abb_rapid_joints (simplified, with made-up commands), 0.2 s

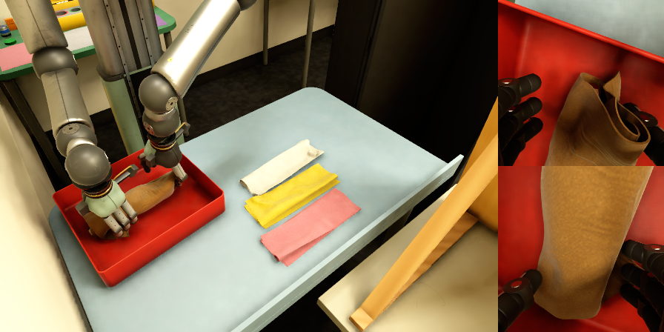R joints -4 0 9 93 -6 -105 -21, 365 -294 43, -28 0 -96, 91 31 -27, 73, tips 0 -46 145, 23 45 147, 0 45 147, -23 45 147. L joints 61 -15 -113 57 -67 1 3, 324 -123 50, -31 0 -95, 90 31 -29, 71, tips 0 45 145, 23 -44 147, 0 -44 147, -23 -44 147. Torso joints 919. Base. Camera 984 -319 714, -58 41 -70, 60 80 -2
T_ROB_R: MoveAbsJ [-4.4,0.4,9.4,93.3,-6.4,-105.2,-20.8], v10, fine, tool0;
T_ROB_R: g_MoveTo 72.7;
T_ROB_R: Set_thumb [0.0,-45.6,144.6];
T_ROB_R: Set_index [23.0,44.6,146.5];
T_ROB_R: Set_middle [0.0,44.8,146.7];
T_ROB_R: Set_ring [-23.0,44.6,146.5];
T_ROB_L: MoveAbsJ [60.6,-14.9,-113.0,56.9,-67.2,1.0,2.6], v10, fine, tool0;
T_ROB_L: g_MoveTo 71.4;
T_ROB_L: Set_thumb [0.0,45.0,145.1];
T_ROB_L: Set_index [23.0,-44.1,146.9];
T_ROB_L: Set_middle [0.0,-44.1,146.9];
T_ROB_L: Set_ring [-23.0,-44.0,146.9];
Set_torso [918.6];
Set_base [0.0,0.0,0.0];

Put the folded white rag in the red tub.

T_ROB_R: MoveAbsJ [-5.4,0.1,9.6,94.7,-6.4,-103.6,-20.9], v30, fine, tool0;
T_ROB_R: g_MoveTo 94.1;
T_ROB_R: Set_thumb [0.0,-57.6,144.6];
T_ROB_R: Set_index [23.0,56.6,146.5];
T_ROB_R: Set_middle [0.0,56.8,146.7];
T_ROB_R: Set_ring [-23.0,56.6,146.5];
T_ROB_L: MoveAbsJ [60.9,-14.5,-113.0,58.3,-66.8,-0.7,3.6], v30, fine, tool0;
T_ROB_L: g_MoveTo 93.5;
T_ROB_L: Set_thumb [0.0,58.0,145.1];
T_ROB_L: Set_index [23.0,-56.1,146.9];
T_ROB_L: Set_middle [0.0,-56.1,146.9];
T_ROB_L: Set_ring [-23.0,-56.0,146.9];
